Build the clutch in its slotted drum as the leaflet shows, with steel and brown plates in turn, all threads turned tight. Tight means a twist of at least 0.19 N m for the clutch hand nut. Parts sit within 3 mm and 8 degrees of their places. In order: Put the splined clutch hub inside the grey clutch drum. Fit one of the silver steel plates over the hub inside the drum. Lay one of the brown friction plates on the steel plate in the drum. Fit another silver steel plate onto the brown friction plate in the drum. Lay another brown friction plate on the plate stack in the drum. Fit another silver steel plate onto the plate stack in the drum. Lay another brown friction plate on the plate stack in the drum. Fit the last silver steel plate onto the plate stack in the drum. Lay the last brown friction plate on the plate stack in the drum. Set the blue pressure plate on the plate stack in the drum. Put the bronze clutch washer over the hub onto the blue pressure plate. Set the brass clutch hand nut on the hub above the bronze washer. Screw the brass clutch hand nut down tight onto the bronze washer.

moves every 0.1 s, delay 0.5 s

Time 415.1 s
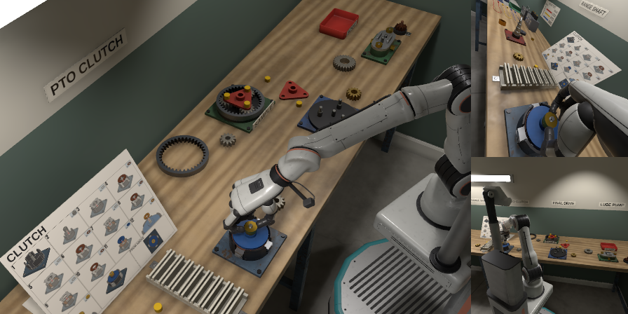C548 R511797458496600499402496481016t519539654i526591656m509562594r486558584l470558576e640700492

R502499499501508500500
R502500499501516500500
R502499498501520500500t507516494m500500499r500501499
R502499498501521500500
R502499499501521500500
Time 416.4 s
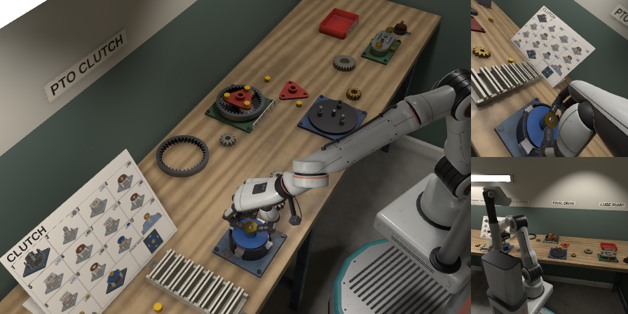C548 R511796458496600500403496524018t521539654i525591656m509564589r486561579l469560572e639701488

R501499498500516500500
R501499498501520500500
R500499498501521500500
R500499498501520500500
R501499499501517500500
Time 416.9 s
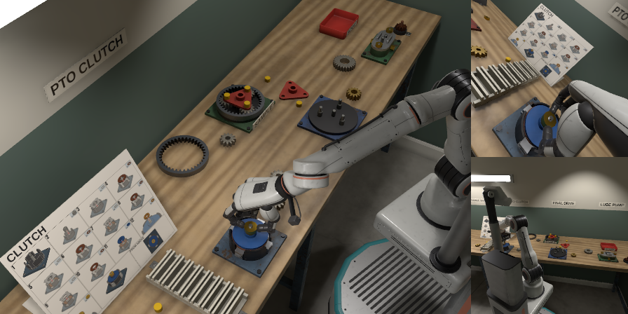C548 R512796459496600500403496525017t523539654i525591656m509564589r486561579l469560572e639701488

R501499500501511499500
R501500500500505499500
hold
hold
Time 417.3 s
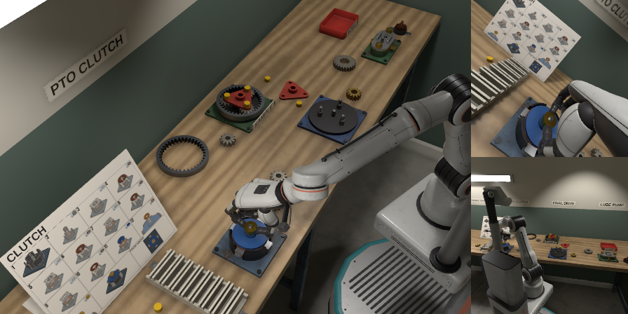C548 R512796459496600501413496550017t524539654i525590656m509564589r486561579l469560572e636703484

hold
hold
R501499501t505512496i502490496
R501498501t502504499i501496499
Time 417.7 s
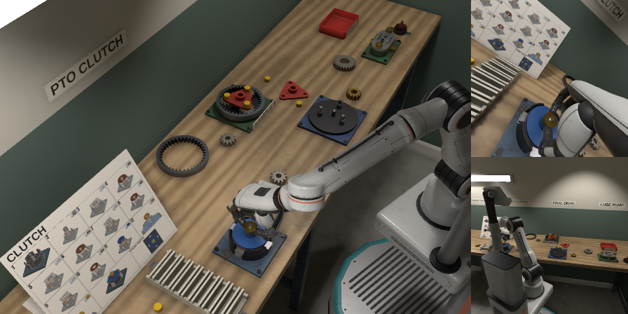C548 R512796458497600502422496563018t523539654i524591657m509564589r486561579l469560572e633704482

R501498501500502500500t500499500i500501500
R501497501t500499500
R501490500t500498500i499502500
R500480500t500498500
R501467500t500494501i499507499m500499503r500499502l500499502
R504460499t498491508i498511505m500499508
R508456496t496489516i497515516m500497511r500497509l501497507
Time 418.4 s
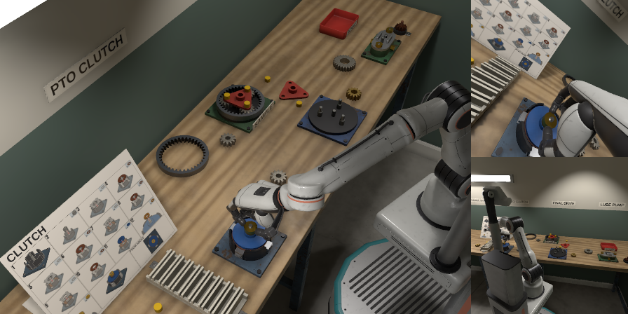C548 R512796458497600502423497563019t522538655i525592657m509564589r486561579l469560572e633704482

R512456494t499487519i498511519m500498510r500498506l501498504
R512463494t503489513i499512514m500500508l501498508
R509473495t502495506m500501505r500498505
R505486497t501497502m500501504l501499506
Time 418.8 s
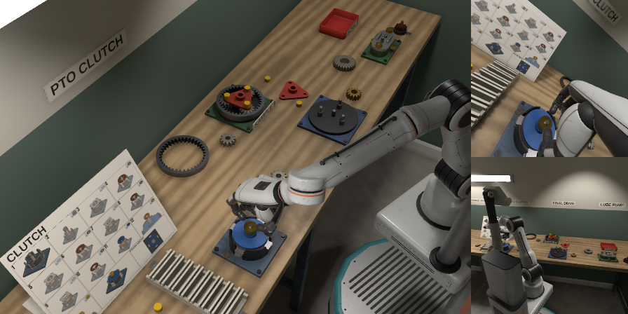C548 R512788458497600502423497564024t522535655i524595657m509564589r486560579l469559572e634704482

R502494499t500499500l501500503
R501498501t501498500r500500503l501500502
Rt500499500r500501502
Rr500501502
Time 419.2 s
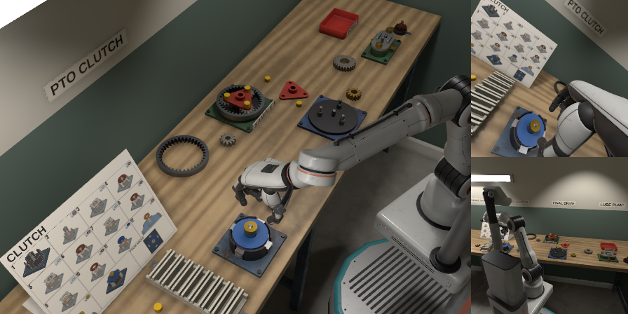C548 R516770456496600502423496564047t520519675i521612676m509561602r486558587l469556578e639702484

hold
hold
hold
hold
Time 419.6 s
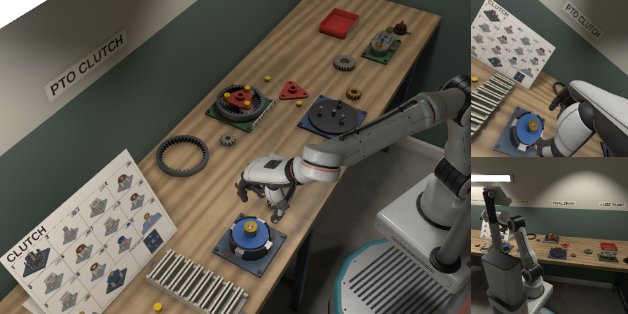C548 R517766455497600502423496564052t522516676i521617678m509562605r486556592l470556584e639701483

hold
hold
hold
hold
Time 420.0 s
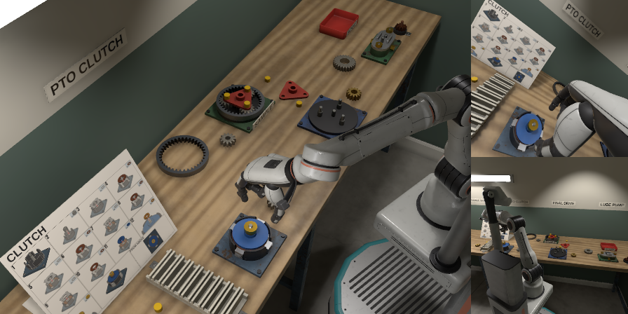C548 R517766455497600502423496564053t522516677i521617678m509562605r486557593l470556585e639701483

hold
hold
hold
hold
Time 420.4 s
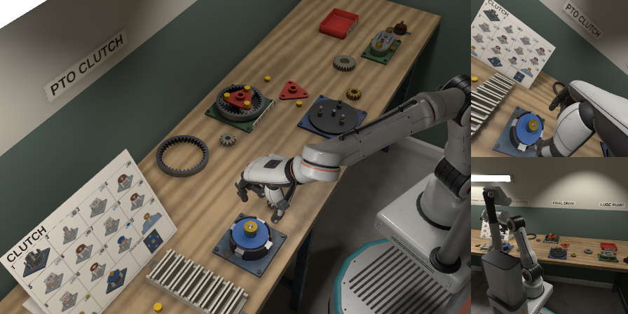C548 R517766455497600502423496564053t522516677i521617678m509562605r486557593l470556585e639701483

done
